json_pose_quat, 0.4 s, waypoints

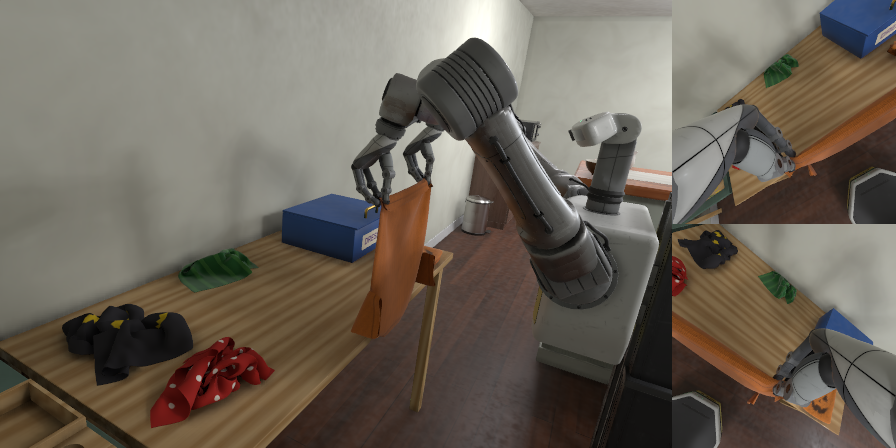R 491 -136 1175, -35 0 -94, 94 1 -35, 0, tips 17 41 134, 25 55 135, 6 53 136, -11 51 132. L 489 151 1175, -34 0 -94, -94 -1 34, 0, tips 17 -41 135, 26 -57 136, 5 -55 136, -11 -52 132. Base. Camera 85 1065 1426, 47 -83 -31, -86 -51 7
{"right": {"position": [0.491, -0.136, 1.175], "rotation": [0.125, -0.691, -0.701, 0.126], "gripper": 0.000, "thumb": [0.017, 0.041, 0.134], "index": [0.025, 0.055, 0.135], "middle": [0.006, 0.053, 0.136], "ring": [-0.011, 0.051, 0.132]}, "left": {"position": [0.489, 0.151, 1.175], "rotation": [0.123, 0.700, -0.693, -0.124], "gripper": 0.000, "thumb": [0.017, -0.041, 0.135], "index": [0.026, -0.057, 0.136], "middle": [0.005, -0.055, 0.136], "ring": [-0.011, -0.052, 0.132]}, "base": [0.000, 0.000, 0.000]}

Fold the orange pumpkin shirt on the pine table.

{"right": {"position": [0.493, -0.136, 1.117], "rotation": [0.122, -0.692, -0.701, 0.124], "thumb": [0.023, 0.084, 0.110], "index": [0.019, 0.031, 0.123], "middle": [0.005, 0.038, 0.127]}, "left": {"position": [0.490, 0.151, 1.116], "rotation": [0.123, 0.700, -0.693, -0.123], "thumb": [0.023, -0.086, 0.110], "index": [0.019, -0.031, 0.123], "middle": [0.006, -0.039, 0.127]}}
